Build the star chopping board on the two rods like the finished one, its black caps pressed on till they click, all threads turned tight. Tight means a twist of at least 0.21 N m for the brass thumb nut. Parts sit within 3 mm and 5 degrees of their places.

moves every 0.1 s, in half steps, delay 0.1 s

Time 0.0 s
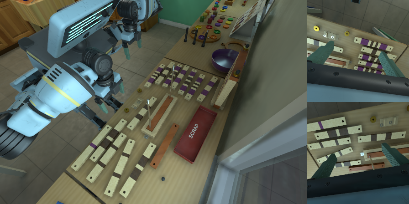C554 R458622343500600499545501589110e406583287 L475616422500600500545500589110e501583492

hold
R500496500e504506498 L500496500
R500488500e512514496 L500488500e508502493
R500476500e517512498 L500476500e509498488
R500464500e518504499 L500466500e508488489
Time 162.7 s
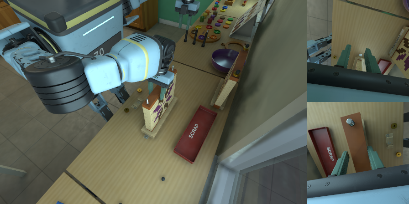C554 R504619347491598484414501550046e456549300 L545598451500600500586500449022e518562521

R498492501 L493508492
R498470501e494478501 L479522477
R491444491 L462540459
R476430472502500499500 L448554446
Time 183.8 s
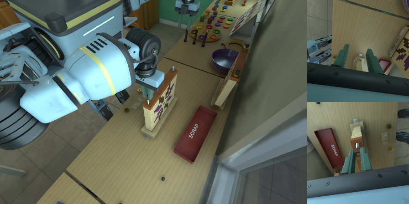C554 R496604334500600500414500551014e436551283 L545598451500600500586500449042e518564520

R491512487
R500508500
R505506504
R505506504
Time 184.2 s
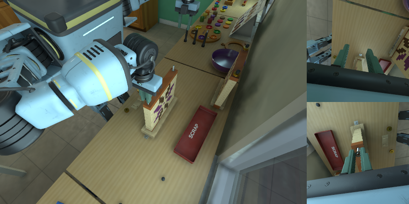C554 R495606332500600500414500551014e435552282 L545598451500600500586500449042e518565520

R502508504
R501508502
R501508502
R500510500
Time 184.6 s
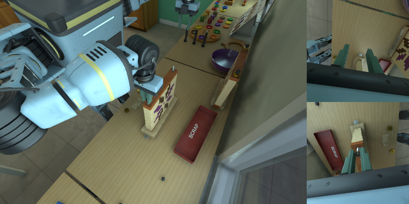C554 R495608333500600500414500551014e436553282 L545598451500600500586500449042e518565520

R500508500
hold
hold
R500516500
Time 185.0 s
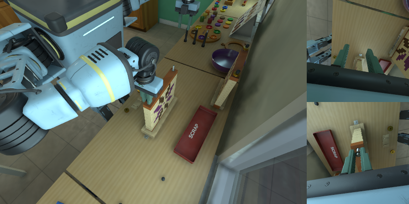C554 R495609333500600500414500551014e436554282 L545598451500600500586500449042e518565520

R500532500
R500534500
R500522500
R500512500
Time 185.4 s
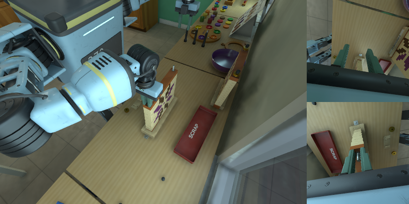C554 R495614333500600500414500551014e436557281 L545598451500600500586500449042e518565520

hold
hold
hold
R500506500501500502528
hold
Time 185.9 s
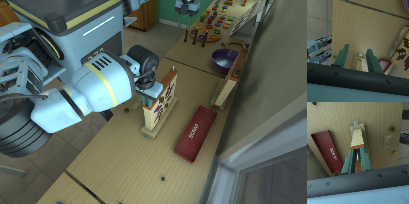C554 R495614333500600500414500551014e436557281 L545598451500600500586500449042e518565520

hold
hold
R500502500500500500500
R500484500
